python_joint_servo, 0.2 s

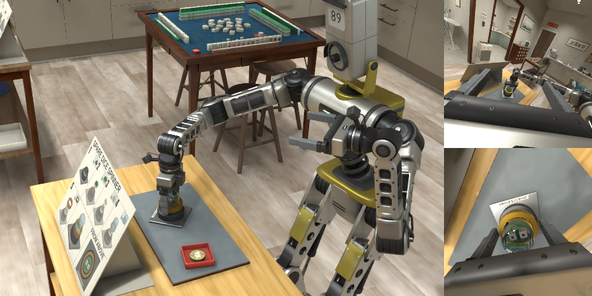R joints 65 33 -62 71 -114 95 84, 544 -233 63, 0 1 -100, -79 -62 -1, 85. L joints 48 32 13 122 -83 84 3, 399 171 467, 44 -90 -7, -89 -44 13, 110. Torso joints 402. Base. Camera 1347 1124 1155, -52 -70 -49, -81 58 3
right.servo_j([1.134, 0.579, -1.088, 1.240, -1.984, 1.652, 1.458])
right.gripper.move(0.085)
left.servo_j([0.830, 0.553, 0.221, 2.134, -1.453, 1.464, 0.054])
left.gripper.move(0.110)
torso.move(0.402)
base.move(0.000, 0.000, 0.000)

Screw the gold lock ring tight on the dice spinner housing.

right.servo_j([1.161, 0.587, -1.137, 1.233, -1.947, 1.631, 0.993])
